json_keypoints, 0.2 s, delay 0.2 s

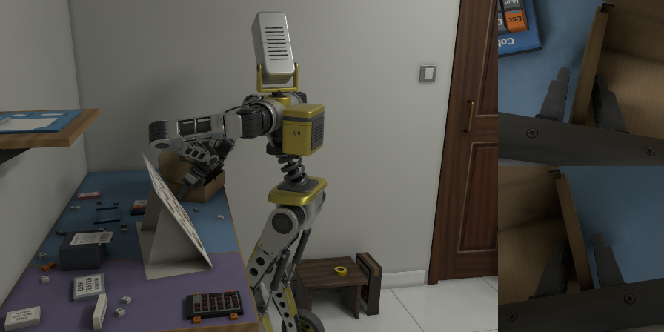R 440 -89 30, 59 2 -80, 12 -99 7, 26. L 401 139 30, 56 17 -81, 21 -98 -6, 26. Base. Camera -650 1593 685, 43 -85 -29, -89 -45 -1
{"right": {"points": [369.2, -91.1, 126.8, 437.6, -66.1, 28.7, 443.3, -112.0, 31.9]}, "left": {"points": [333.3, 118.5, 126.6, 405.5, 116.6, 28.1, 396.1, 161.2, 30.9]}, "base": [0.0, 0.0, 0.000]}

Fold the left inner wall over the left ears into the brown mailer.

{"right": {"points": [370.0, -92.7, 146.6, 434.2, -66.8, 45.9, 439.9, -112.8, 48.4]}, "left": {"points": [334.1, 119.7, 151.6, 401.1, 114.7, 49.3, 391.2, 162.3, 52.0]}, "base": [0.1, -0.1, 0.000]}
